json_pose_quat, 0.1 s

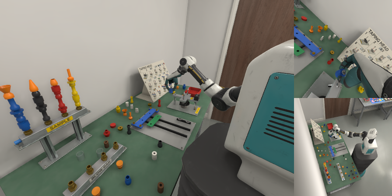R 565 -365 140, 0 -1 -100, 92 40 -1, 19, tips 14 28 125, 24 62 125, 5 64 126, -10 43 56, -22 42 51. Base. Camera 22 360 510, 67 -60 -44, -67 -74 -1
{"arm": {"position": [0.565, -0.365, 0.140], "rotation": [0.001, 0.549, 0.836, -0.006], "gripper": 0.019, "thumb": [0.014, 0.028, 0.125], "index": [0.024, 0.062, 0.125], "middle": [0.005, 0.064, 0.126], "ring": [-0.010, 0.043, 0.056], "little": [-0.022, 0.042, 0.051]}, "base": [0.000, 0.000, 0.000]}

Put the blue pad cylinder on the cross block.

{"arm": {"position": [0.551, -0.396, 0.140], "rotation": [0.001, 0.571, 0.821, -0.005], "gripper": 0.004, "thumb": [0.016, 0.055, 0.115], "index": [0.022, 0.049, 0.120], "middle": [0.005, 0.048, 0.119]}}
